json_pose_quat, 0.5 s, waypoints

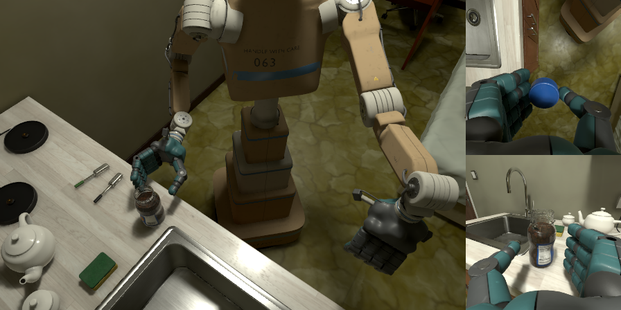R 346 -458 96, 92 -39 -7, -39 -92 2, 97, tips 0 -63 180, 43 59 184, 14 59 184, -14 59 184, -43 59 184. L 693 113 194, 0 -14 -99, -74 67 -9, 56, tips 0 44 180, 43 -37 183, 14 -37 183, -14 -37 183, -43 -37 183. Camera 964 -289 1027, -60 9 -80, 16 99 -1
{"right": {"position": [0.346, -0.458, 0.096], "rotation": [0.142, 0.716, -0.140, 0.669], "gripper": 0.097, "thumb": [0.000, -0.063, 0.180], "index": [0.043, 0.059, 0.184], "middle": [0.014, 0.059, 0.184], "ring": [-0.014, 0.059, 0.184], "little": [-0.043, 0.059, 0.184]}, "left": {"position": [0.693, 0.113, 0.194], "rotation": [0.029, 0.402, -0.913, 0.062], "gripper": 0.056, "thumb": [0.000, 0.044, 0.180], "index": [0.043, -0.037, 0.183], "middle": [0.014, -0.037, 0.183], "ring": [-0.014, -0.037, 0.183], "little": [-0.043, -0.037, 0.183]}}

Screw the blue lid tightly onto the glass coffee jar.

{"right": {"position": [0.402, -0.484, 0.077], "rotation": [0.144, 0.717, -0.140, 0.668], "gripper": 0.083, "thumb": [0.000, -0.050, 0.180], "index": [0.043, 0.054, 0.184], "middle": [0.014, 0.054, 0.184], "ring": [-0.014, 0.054, 0.184], "little": [-0.043, 0.054, 0.184]}, "left": {"position": [0.694, 0.113, 0.194], "rotation": [0.030, 0.401, -0.913, 0.062], "gripper": 0.041, "thumb": [0.000, 0.019, 0.173], "index": [0.043, -0.026, 0.181], "middle": [0.014, -0.024, 0.180], "ring": [-0.014, -0.026, 0.181], "little": [-0.043, -0.027, 0.181]}}
